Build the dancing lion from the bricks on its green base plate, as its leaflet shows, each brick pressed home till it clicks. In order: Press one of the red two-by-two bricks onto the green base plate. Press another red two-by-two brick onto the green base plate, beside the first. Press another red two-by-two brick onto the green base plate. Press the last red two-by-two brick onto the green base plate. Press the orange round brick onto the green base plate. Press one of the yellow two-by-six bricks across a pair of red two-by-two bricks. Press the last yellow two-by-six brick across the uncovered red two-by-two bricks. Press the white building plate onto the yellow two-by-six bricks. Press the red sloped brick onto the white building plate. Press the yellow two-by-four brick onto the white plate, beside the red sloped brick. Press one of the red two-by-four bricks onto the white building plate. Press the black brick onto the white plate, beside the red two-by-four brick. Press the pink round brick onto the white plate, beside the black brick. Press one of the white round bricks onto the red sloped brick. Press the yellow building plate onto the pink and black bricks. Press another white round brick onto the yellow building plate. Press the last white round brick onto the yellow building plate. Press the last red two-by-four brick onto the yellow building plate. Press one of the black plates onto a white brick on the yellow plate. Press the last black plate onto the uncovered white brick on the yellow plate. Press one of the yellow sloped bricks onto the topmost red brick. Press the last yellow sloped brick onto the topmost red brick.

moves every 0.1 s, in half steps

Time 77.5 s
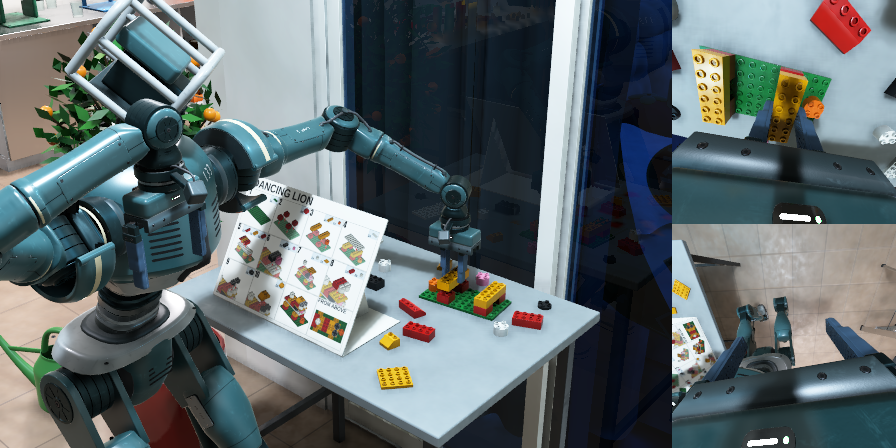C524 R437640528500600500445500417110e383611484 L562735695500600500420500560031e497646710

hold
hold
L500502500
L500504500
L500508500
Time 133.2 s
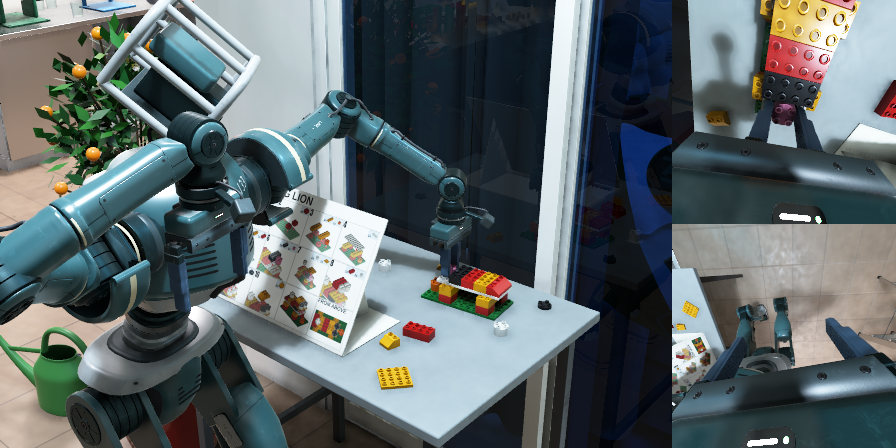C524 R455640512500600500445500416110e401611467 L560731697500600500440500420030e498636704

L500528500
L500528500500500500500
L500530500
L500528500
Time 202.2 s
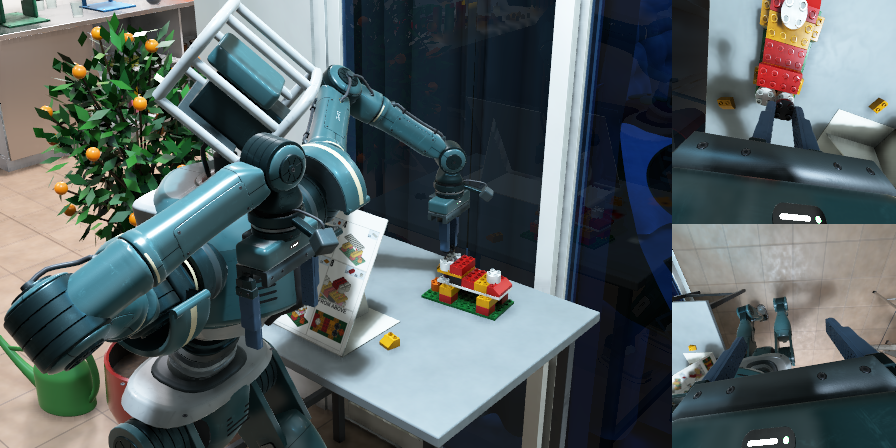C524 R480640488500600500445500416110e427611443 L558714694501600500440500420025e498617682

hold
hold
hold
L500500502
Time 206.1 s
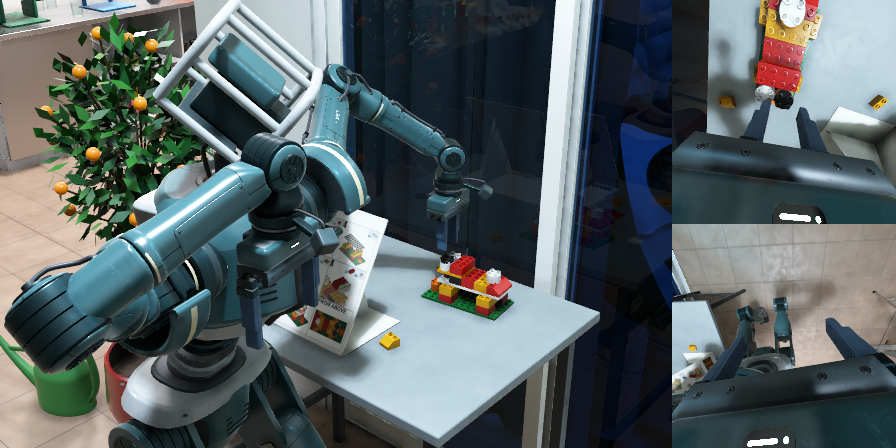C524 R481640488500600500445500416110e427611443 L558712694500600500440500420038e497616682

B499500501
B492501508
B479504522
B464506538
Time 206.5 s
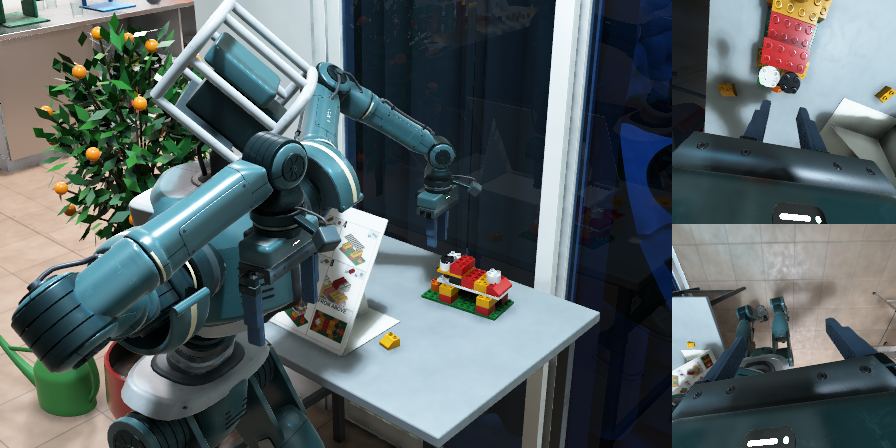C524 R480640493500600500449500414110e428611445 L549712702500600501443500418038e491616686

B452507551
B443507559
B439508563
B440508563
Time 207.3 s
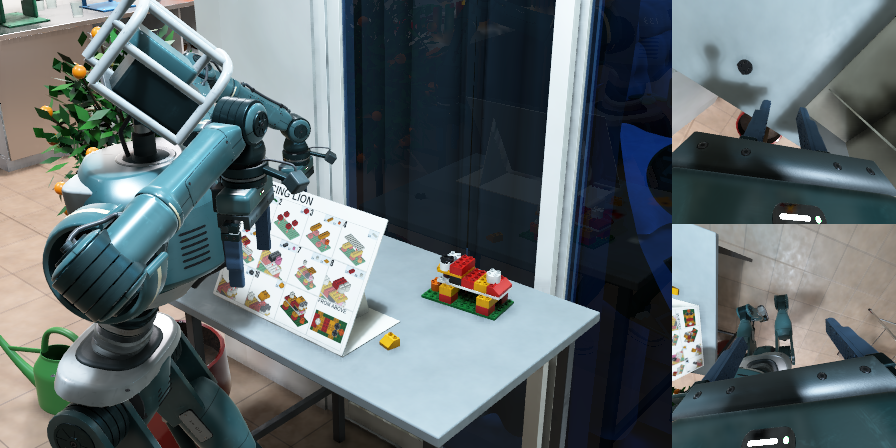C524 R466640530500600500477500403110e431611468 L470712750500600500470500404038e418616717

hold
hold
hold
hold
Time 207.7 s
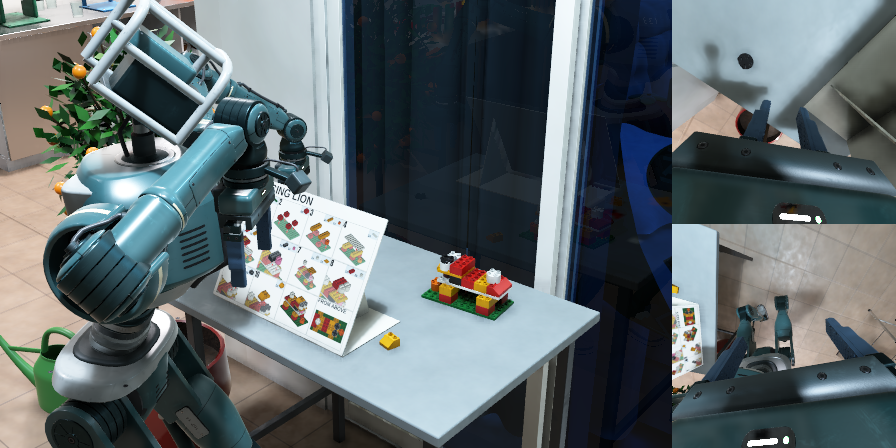C524 R467640530500600500477500403110e432611469 L469712750500600500471500404038e416616718

hold
hold
hold
L512512516500520500500
L522526535500540500500
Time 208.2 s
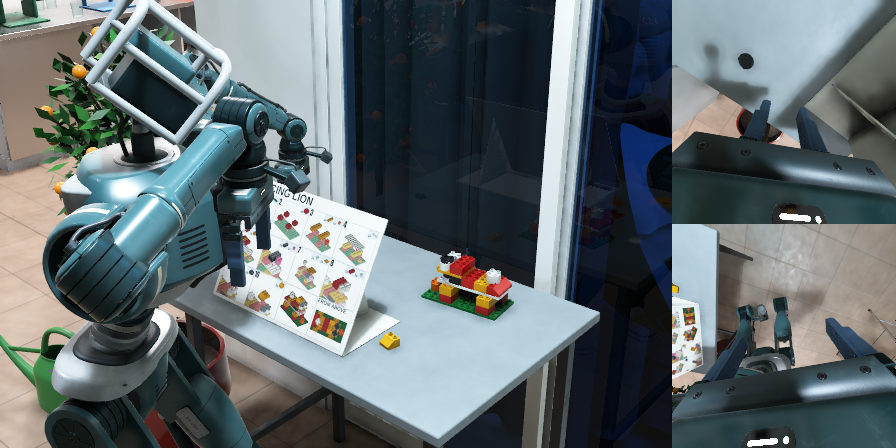C524 R467640530500600500477500403110e432611469 L470713752500600500466500406038e416617719

L533538548500554500500
L535542553500560500500
L535544555500564500500
L532548552502564501500
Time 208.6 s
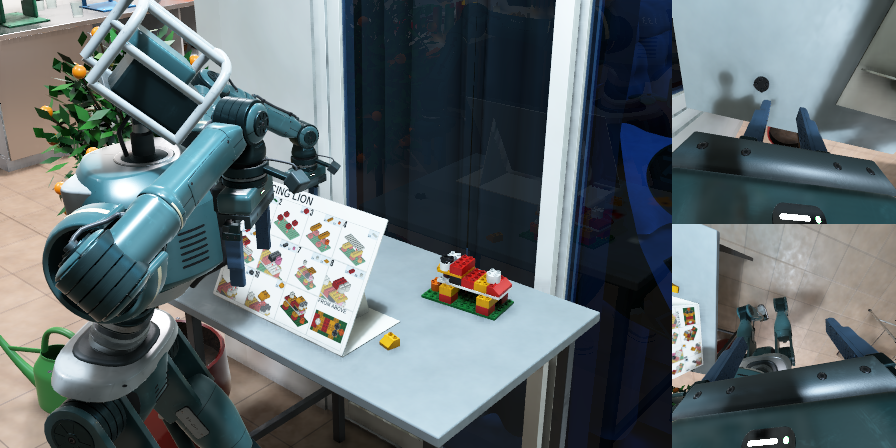C524 R467640530500600500477500403110e432611469 L476722762500600499431499428038e425628723

L529552547503562499500
L527554540503560499500
L521546528503550499500
L512538514502536501500
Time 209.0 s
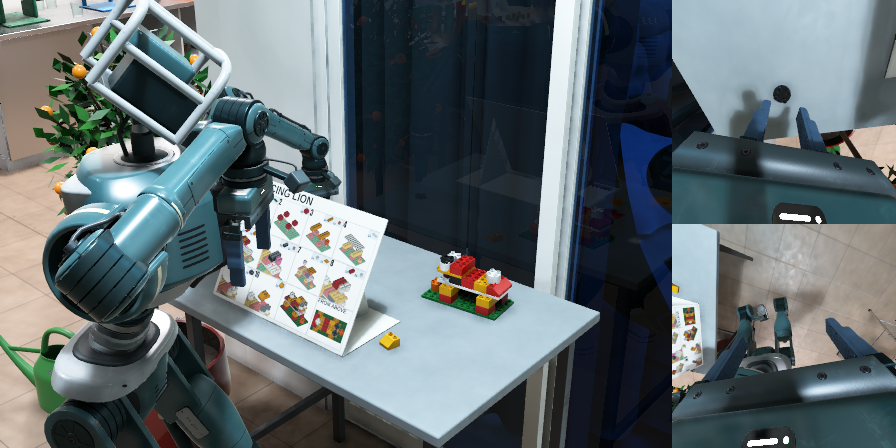C524 R467640530500600500477500403110e432611469 L482733770500600500407500462038e437638725

L502520507502520501500
L501508503
hold
hold
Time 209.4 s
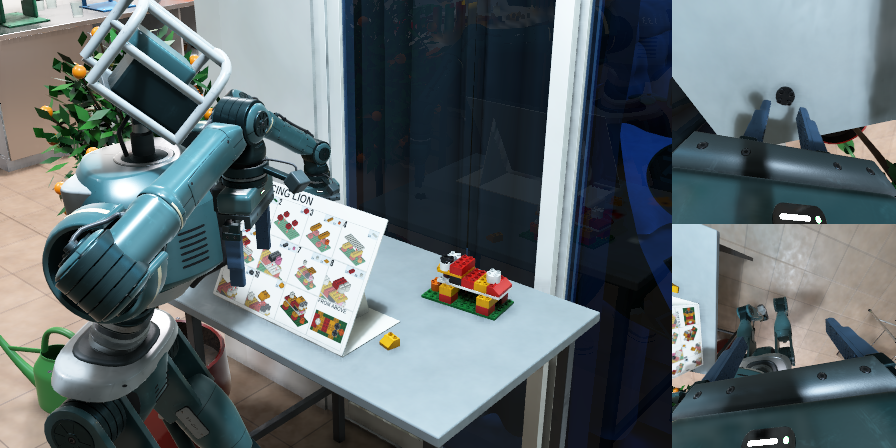C524 R467640530500600500477500403110e432611469 L482735771500600500404500471038e439640725

hold
hold
L501500498
hold
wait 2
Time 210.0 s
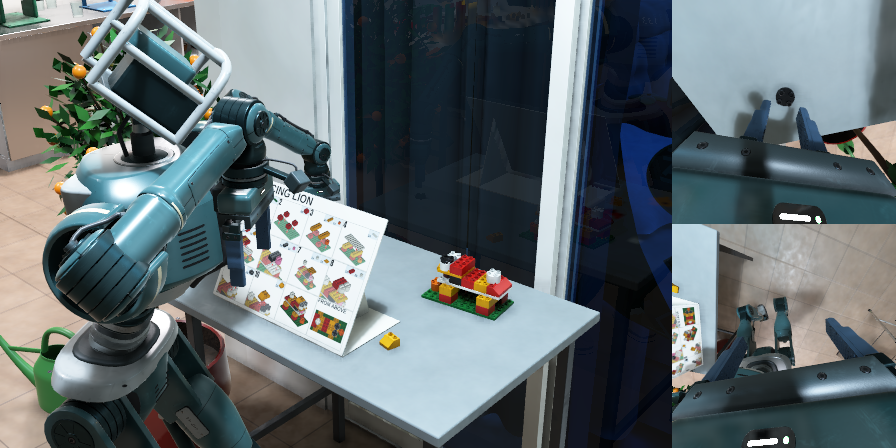C524 R467640530500600500477500403110e432611469 L482735771500600501404500470038e439639725

L500500500498500499491
hold
hold
hold
L501508498
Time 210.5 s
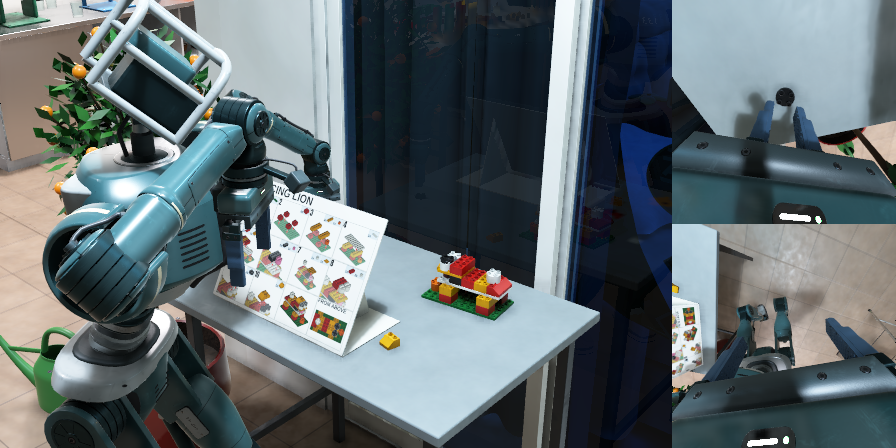C524 R467640530500600500477500403110e432611469 L482735771500600500405500470029e439640725

L501520496
L501528496
L501528498
L500524500
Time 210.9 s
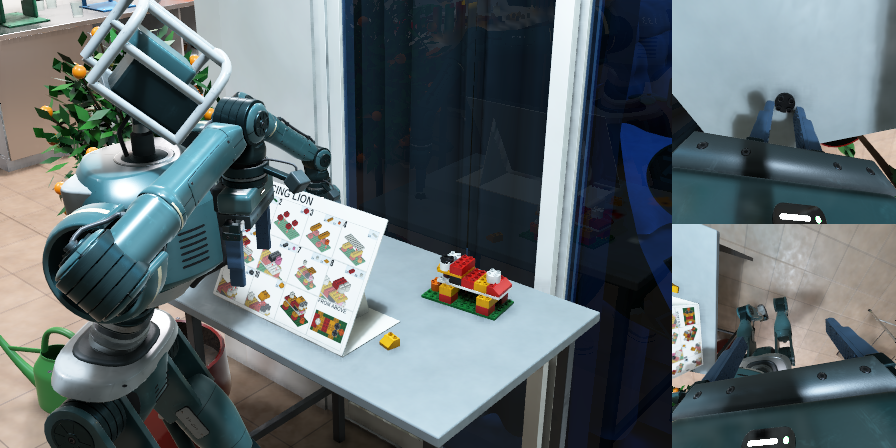C524 R467640530500600500477500403110e432611469 L482740770500600500405500470029e442641725

L502520501
L500516500
L500514500
L500508500
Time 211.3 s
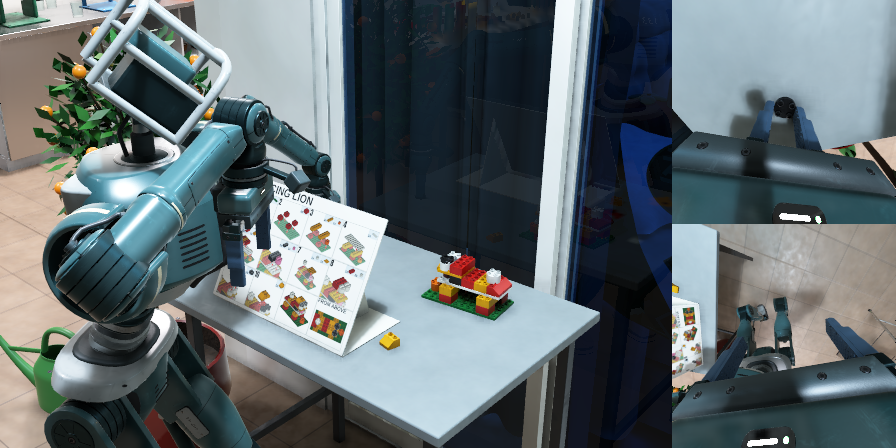C524 R467640530500600500477500403110e432611469 L482744770500600500405500470029e445643725

L500504500
hold
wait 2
L500502500
L500504500
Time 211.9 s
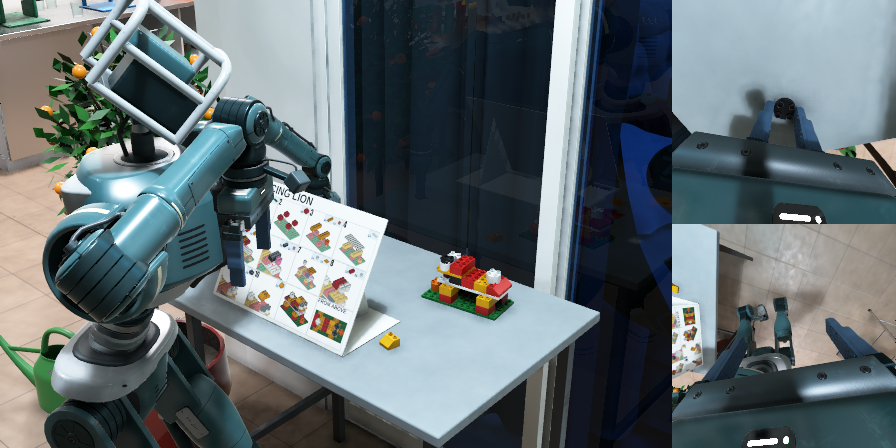C524 R467640530500600500477500403110e432611469 L482745770500600500405500470029e446643725

hold
hold
L500502500500500500472
hold
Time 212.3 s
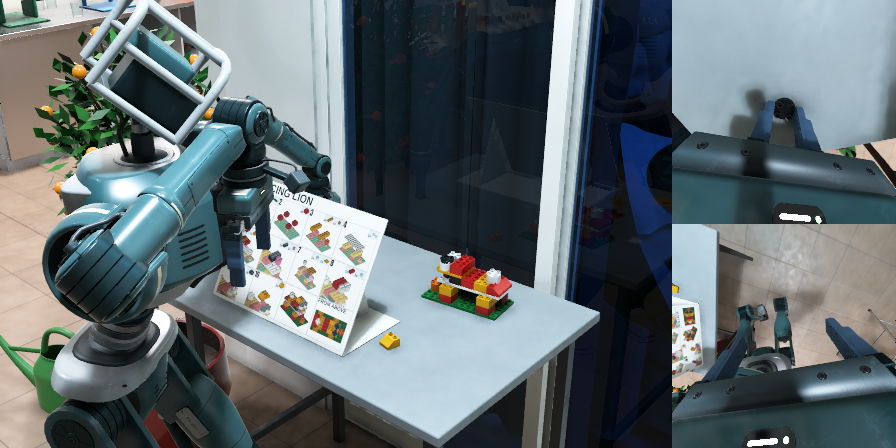C524 R467640530500600500477500403110e432611469 L482745770500600500405500470025e446643725

hold
hold
L500500500
L500482500
L499462502
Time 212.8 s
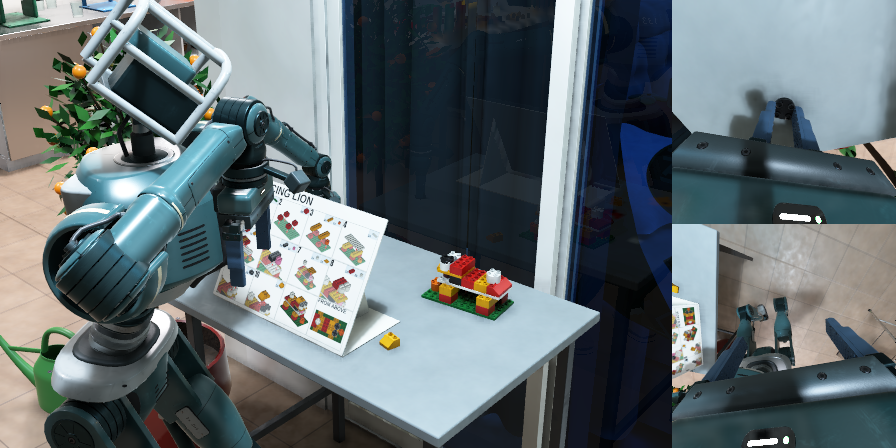C524 R467640530500600500477500403110e432611469 L483744770500600500405500470025e445643725

L496452505
L497460503
L499478502
hold
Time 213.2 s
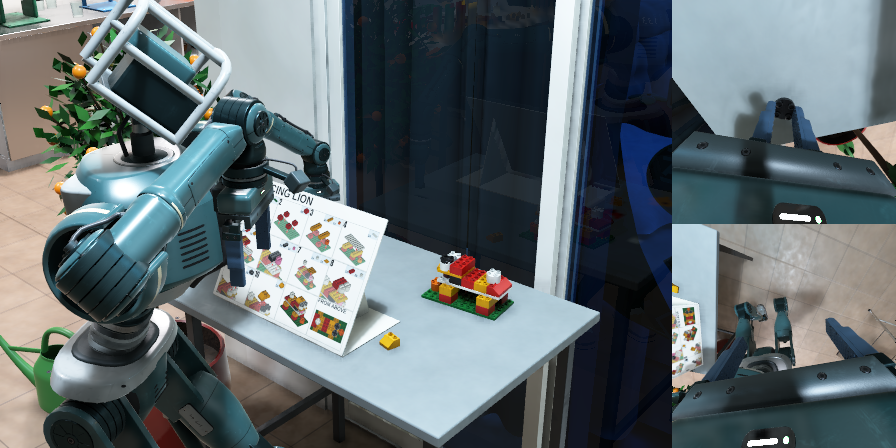C524 R467640530500600500477500403110e432611469 L482735771500600500405500470025e439640725

hold
hold
B503500496
B509499484
B517499466
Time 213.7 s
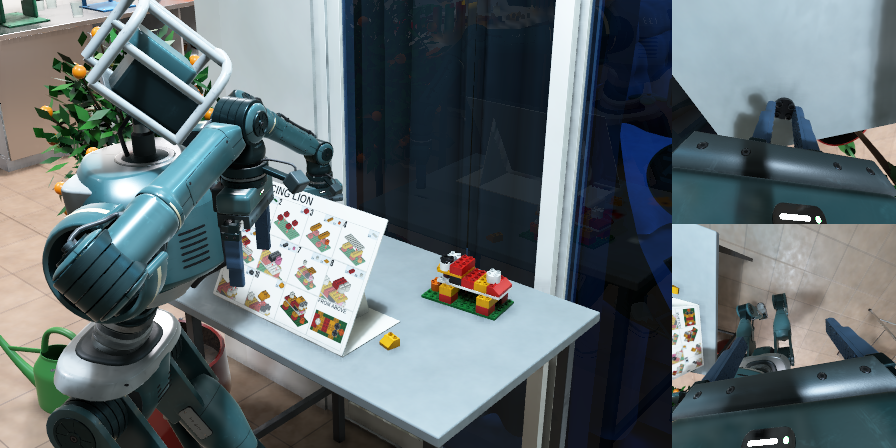C524 R466640529500600500476500403110e431611468 L486736770500600500404500472025e443640724

B524498450
B530498438
B533497432
L500498500502500500500 B533497432
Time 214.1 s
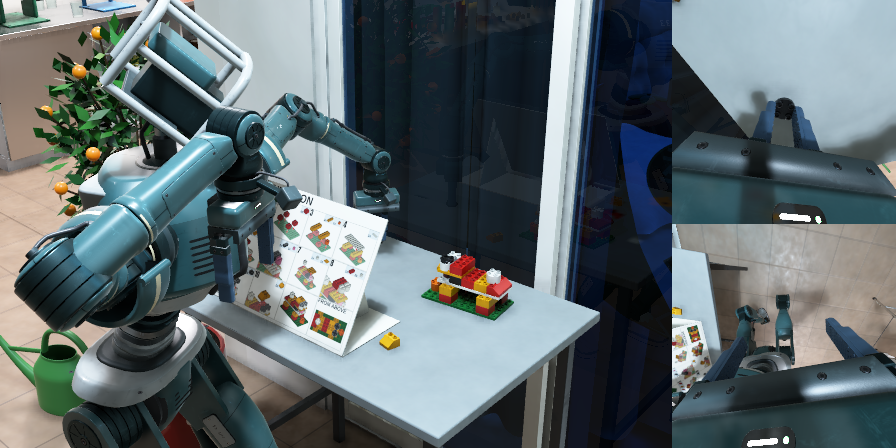C524 R466640517500600500460500408110e420611463 L526736750500600500401500488025e475640713

B531497437
B526498447
B518499462
B509499480
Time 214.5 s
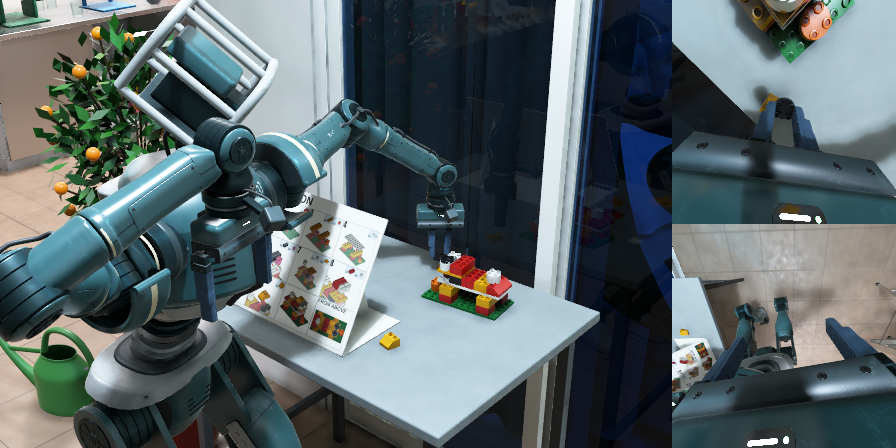C524 R464640505500600500446500416110e410611459 L560735726500600501400500504025e503639698

hold
hold
hold
hold
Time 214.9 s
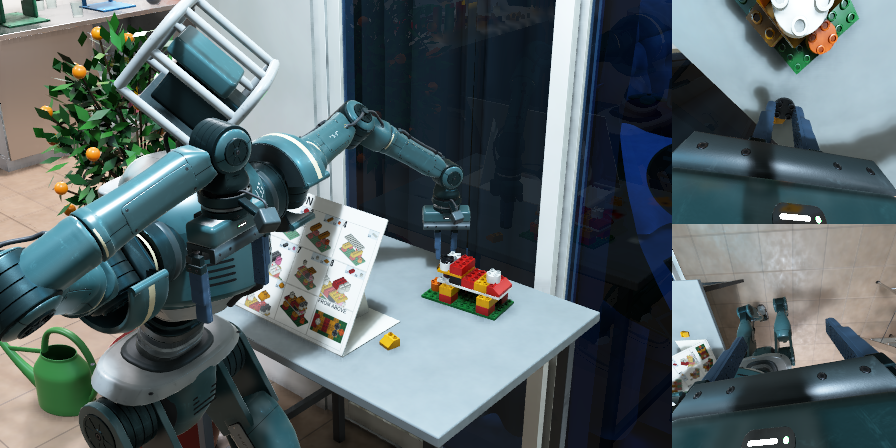C524 R463640504500600500445500416110e409611459 L561735725500600500400500505025e505639697

hold
hold
L500480494500510500500
L499456484500522500500
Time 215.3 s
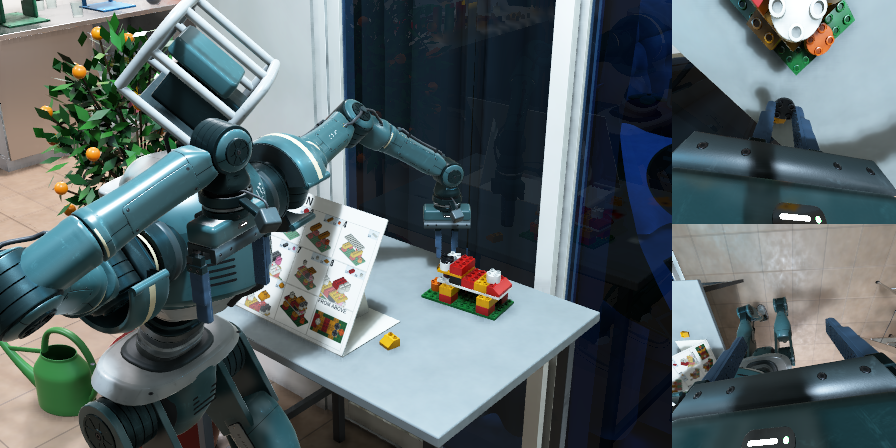C524 R463640504500600500445500416110e409611459 L561733724500600500400500510025e504639697

L501436466500534500500
L504430448500544500500
L505430434500548500500
L505436426498548502500
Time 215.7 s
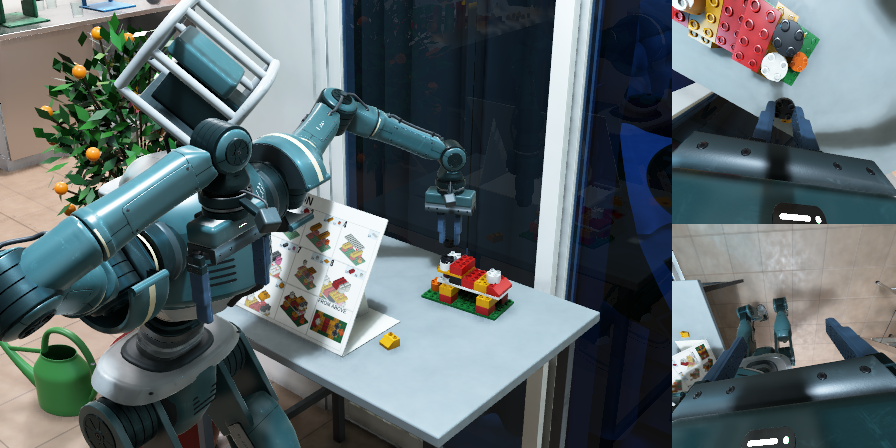C524 R463640504500600500445500416110e409611459 L562718712501600501408500540025e495633699

L505452426498542502500
L505470436500534500500
L504498458500524500500
L501520482498514500500
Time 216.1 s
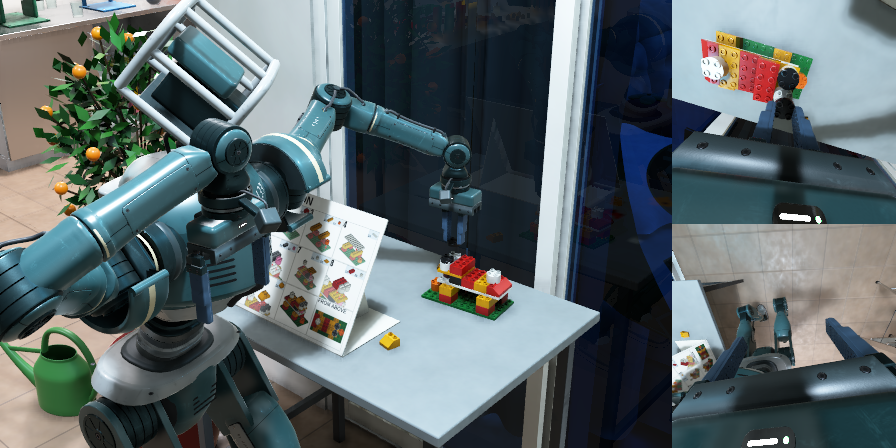C524 R463640504500600500445500416110e409611459 L563714701500600500420500560025e493630700

L502522494
hold
hold
hold
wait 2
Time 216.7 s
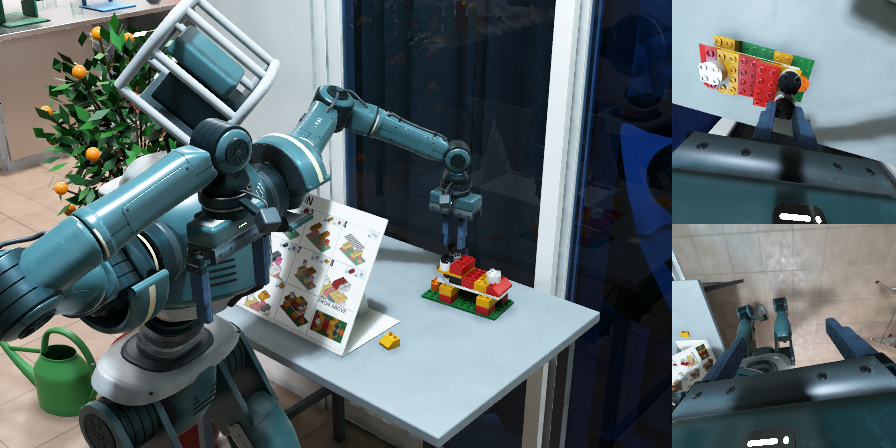C524 R463640504500600500445500416110e409611459 L563716701500600500420500560025e494631699

L498500502
hold
hold
hold
L502506502
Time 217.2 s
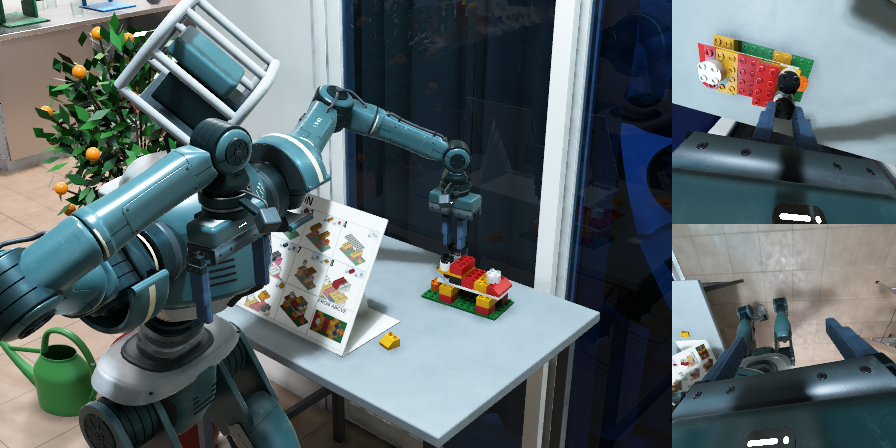C524 R463640504500600500445500416110e409611459 L563716701500600500420500560025e494631699

L502510502
L502514500
L502516500502500500500
L500514500
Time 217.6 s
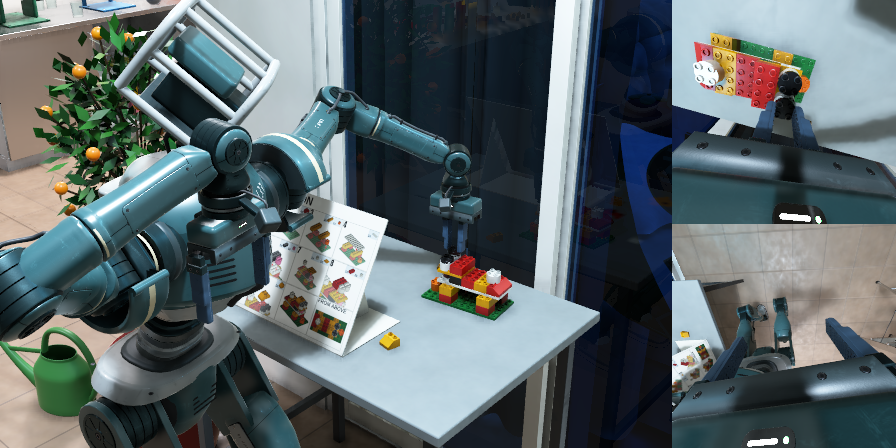C524 R463640504500600500445500416110e409611459 L563718701500600500420500560025e495632699

L498510498
L498514498
L498522498
L500526500
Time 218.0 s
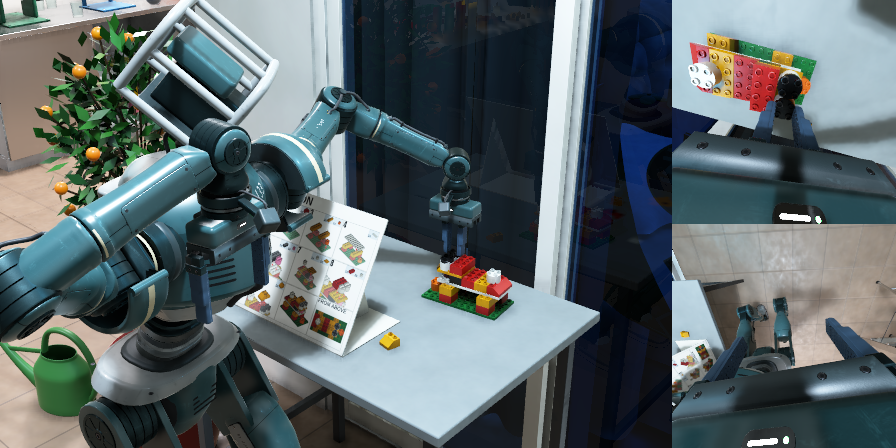C524 R463640504500600500445500416110e409611459 L563721701501600500420500560025e496632699

L500526500
L500528500
L500526500
L500514500
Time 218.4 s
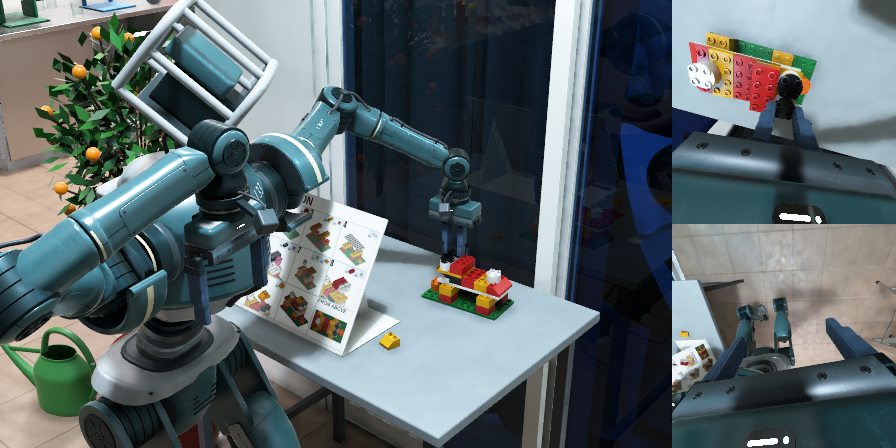C524 R463640504500600500445500416110e409611459 L563721701501600501420500560025e496632699

L500504500
L500500500
hold
hold
hold
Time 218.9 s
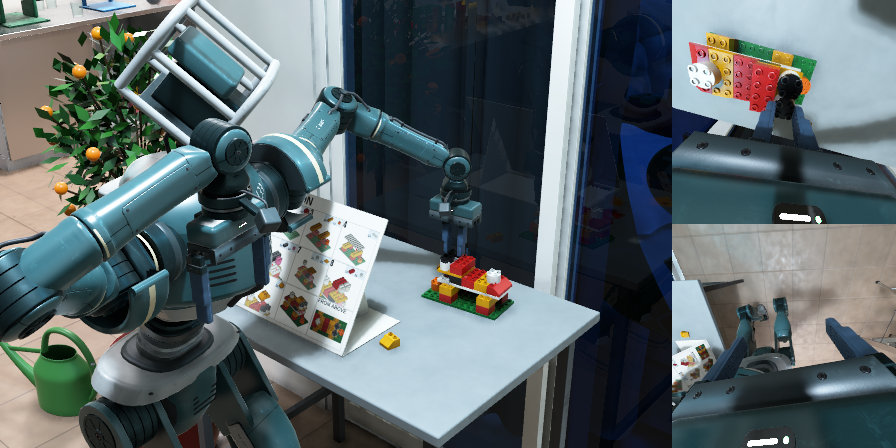C524 R463640504500600500445500416110e409611459 L563721701500600501420500560025e496632699

L500500500500502500523
hold
hold
hold
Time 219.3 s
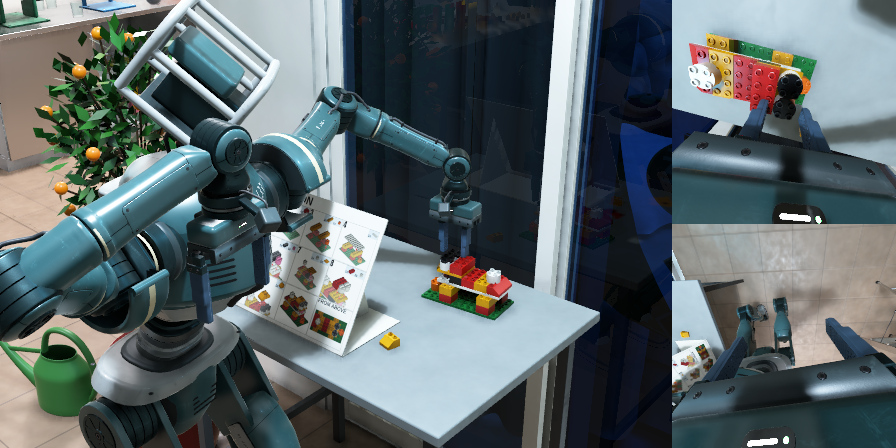C524 R463640504500600500445500416110e409611459 L563721701500600501421500561048e496632699

hold
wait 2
L500498500
hold
L500498500
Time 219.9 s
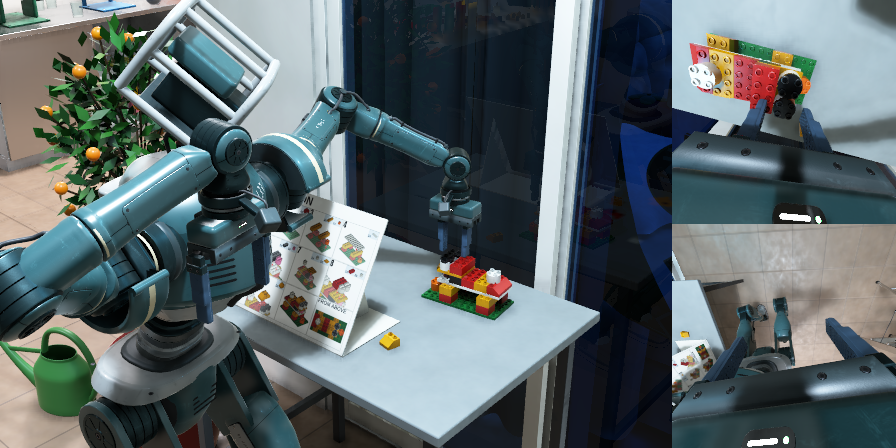C524 R463640504500600500445500416110e409611459 L563720701500600500421500561048e496632699

L500492502500492500500
L498480508498480500500
L499478520498464500500
L499490534500450500500
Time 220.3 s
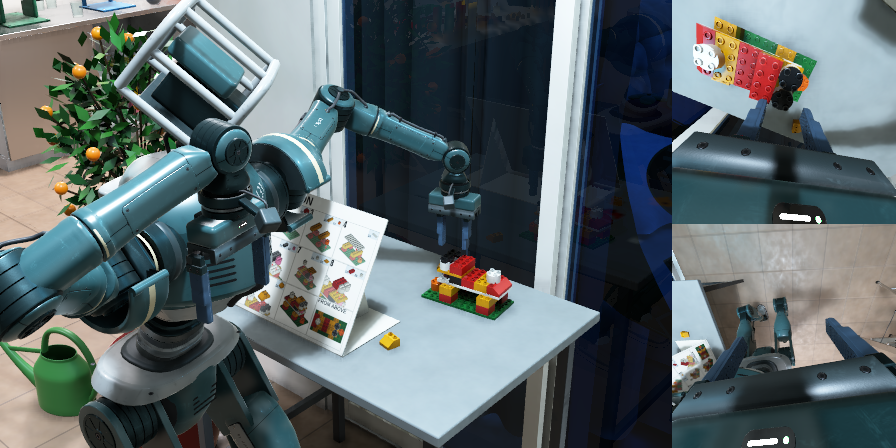C524 R463640504500600500445500416110e409611459 L563717704500600500411500545048e495631699

L500504540500442502500
L498512542500440502500
L498514542500440500500
L498516542500440500500
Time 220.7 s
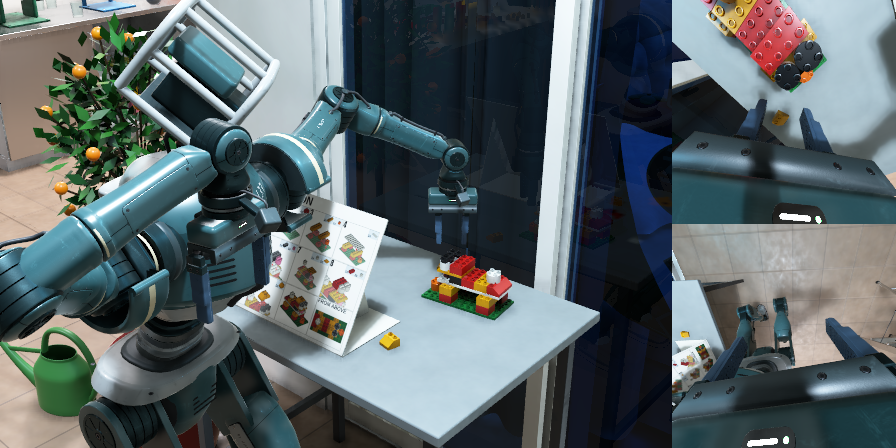C524 R463640504500600500445500416110e409611459 L562719713500600500400500503048e496631699

L500518540500440500500
L500520540500440500500
L498522540500440500500
L498522540500440500500
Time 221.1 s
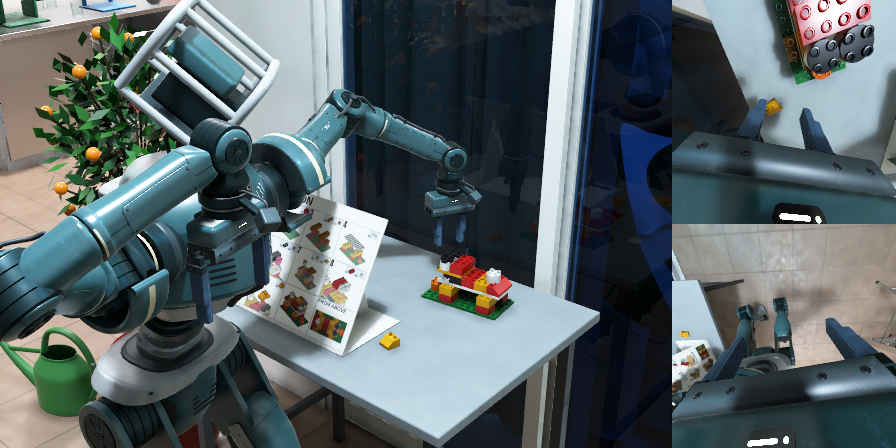C524 R463640504500600500445500416110e409611459 L562723721500600500408500460048e500633698

L500524538500440500500
L499526536500440500500
L499530532500440500500
L501532530500440500500
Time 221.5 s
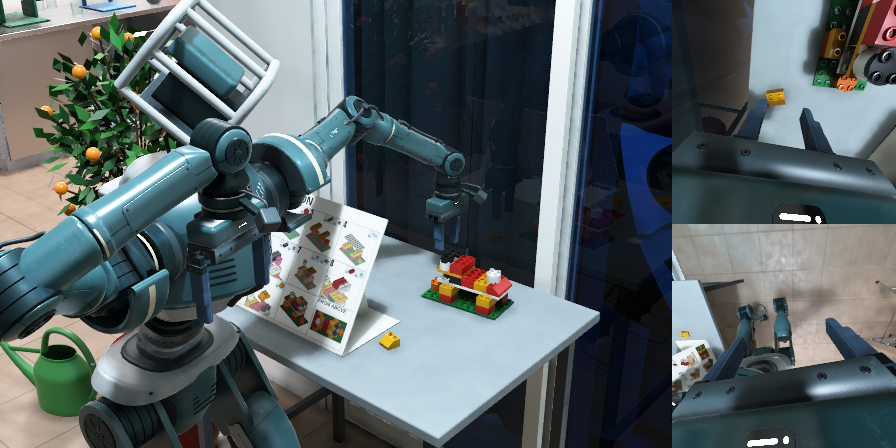C524 R463640504500600500445500416110e409611459 L562729729500600499434499425048e505637696

L501534524500444500500
L501534516502450500500
L500526508502464500500
L500512502500482500500
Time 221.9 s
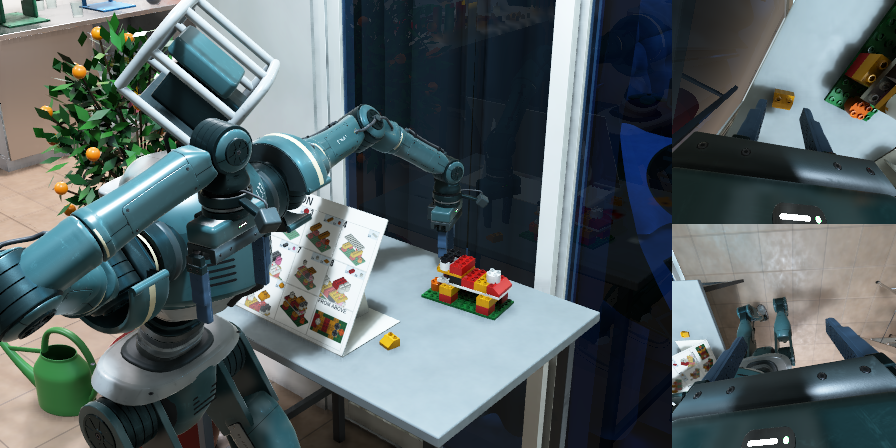C524 R463640504500600500445500416110e409611459 L562735732500600500461500408048e510641694

L500502500
hold
hold
L500520502
L502538504
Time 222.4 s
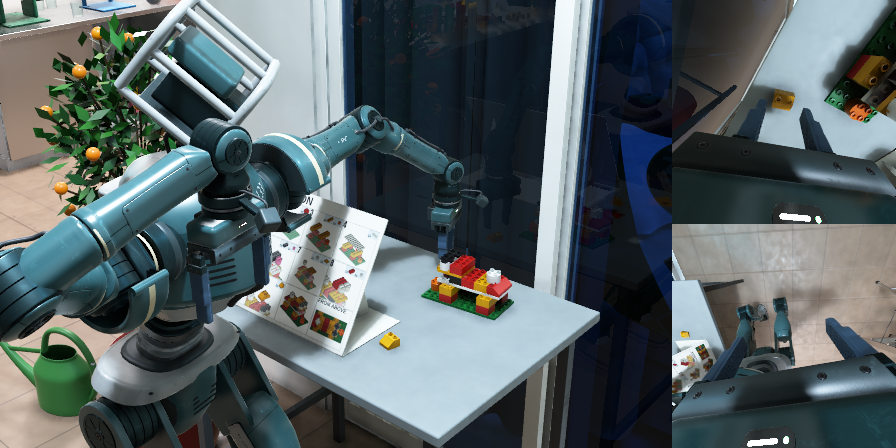C524 R463640504500600500445500416110e409611459 L562737732500600500462500408048e511642693

L504540502
L502528502
L500514500502500500500
hold
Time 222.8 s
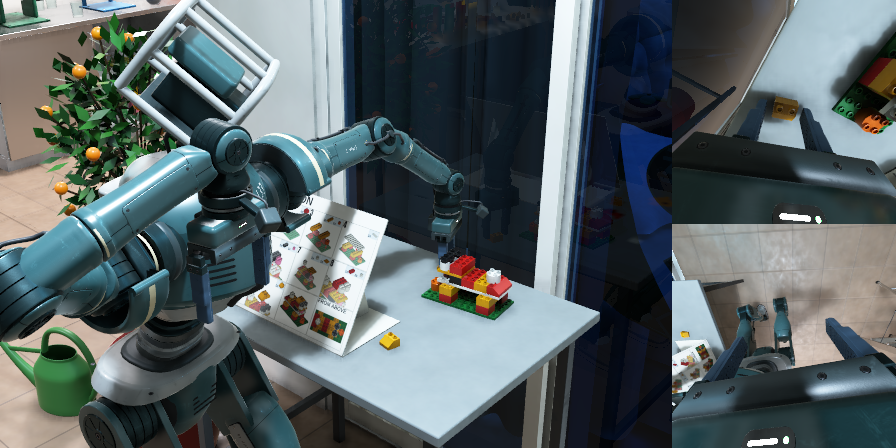C524 R463640504500600500445500416110e409611459 L562743732500600500462500408048e516646690

L500502500
hold
L500500500
hold
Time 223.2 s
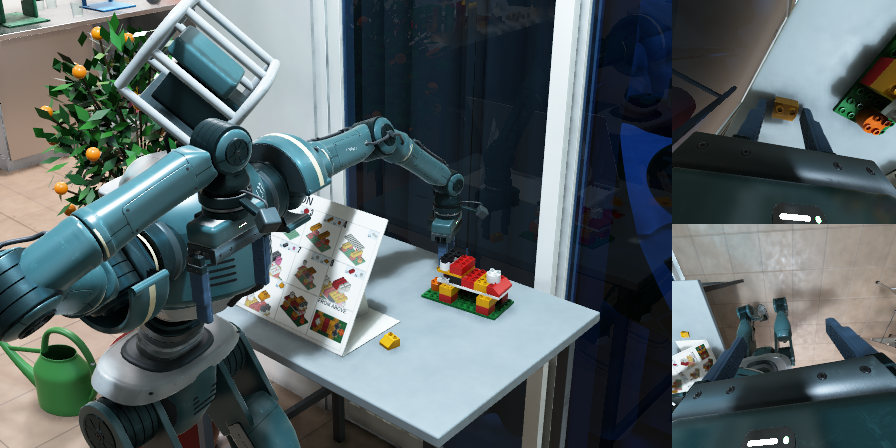C524 R463640504500600500445500416110e409611459 L562743732500600500462500408048e516646690

hold
L500500500500500500460
L500500500500500500460
L500500500500500500460
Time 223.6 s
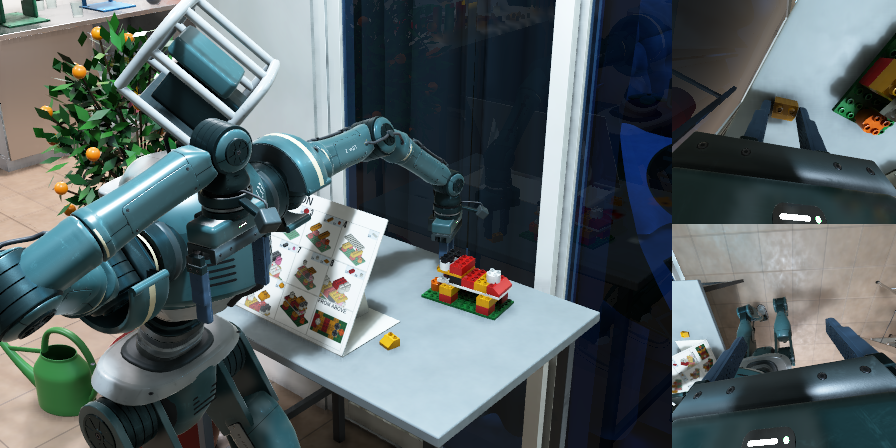C524 R463640504500600500445500416110e409611459 L562743732500600500462500408037e516646691

L500500500500500500463
hold
hold
L500496500
L498478500
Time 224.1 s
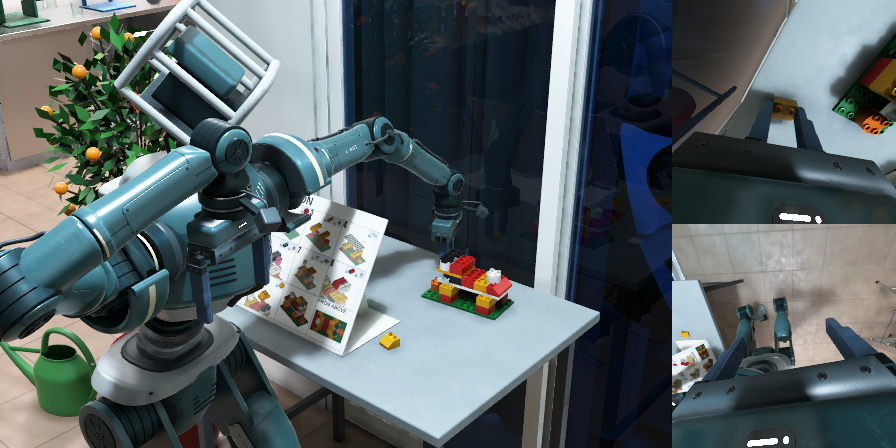C524 R463640504500600500445500416110e409611459 L562743732500600500462500408031e516646691

L498458496500494500500
L497438480498474500500
L500430460498452500500
L504430446500442502500
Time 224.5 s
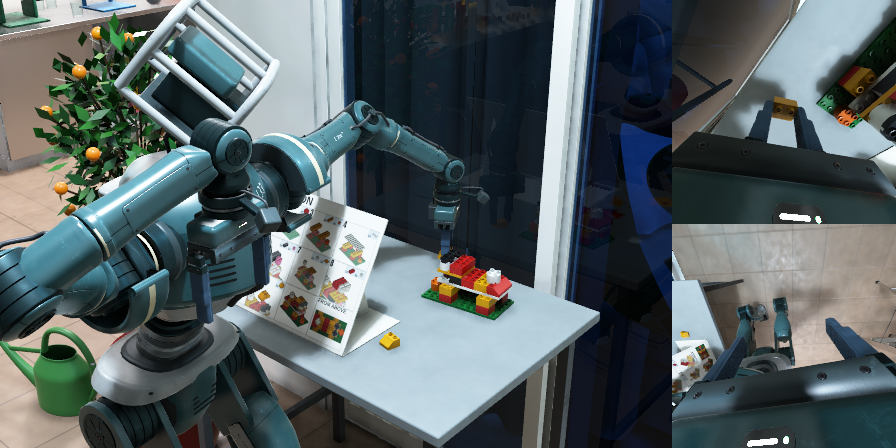C524 R463640504500600500445500416110e409611459 L562731728500600500478500402031e506638696

L505434436500440502500
L505440430498438500500
L505442428498438500500
L505442426498438500500
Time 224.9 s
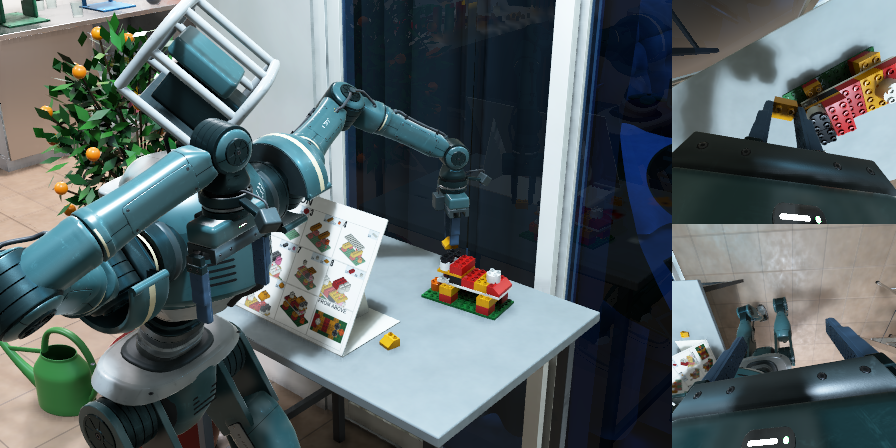C524 R463640504500600500445500416110e409611459 L564718714500600500522500402031e499628698

L505444424498438500500
L505450422498438500500e484480501
L505462422498440500500e492484498
L505494434500444500500
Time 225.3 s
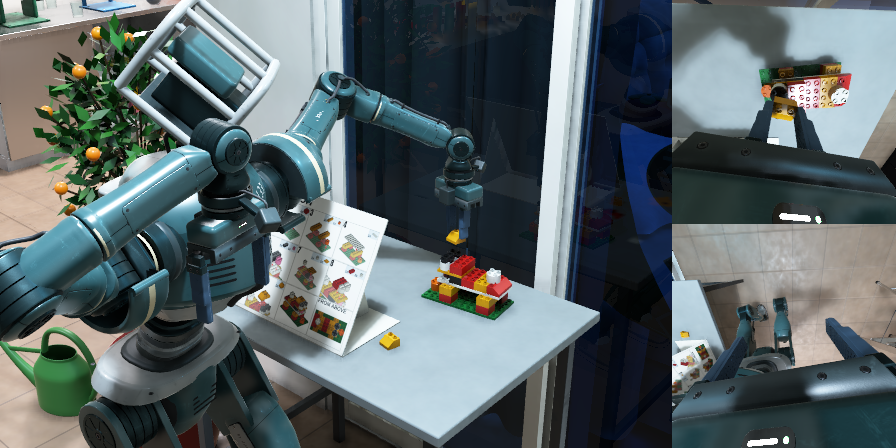C524 R463640504500600500445500416110e409611459 L565708697500600500561500421031e495623697

L504526450500452502500
L505540470498466500500
L502536490498482500500
L500520500
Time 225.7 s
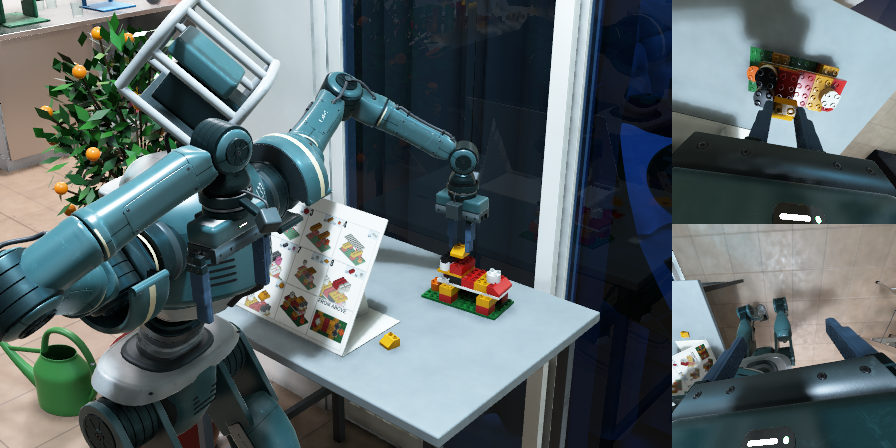C524 R463640504500600500445500416110e409611459 L565714690500600500579500439031e499624696

L500508500500498500500
hold
hold
L500504500
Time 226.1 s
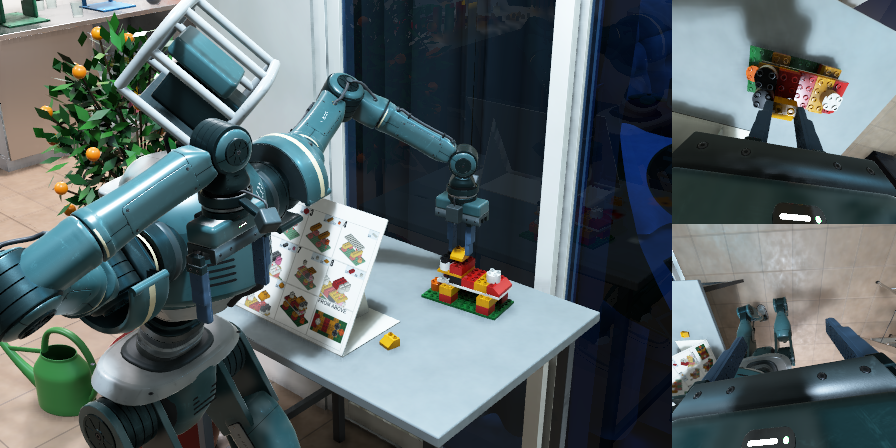C524 R463640504500600500445500416110e409611459 L565715690500600500580500439031e499624696

L500510500
L500514500
L500514500
L500512502
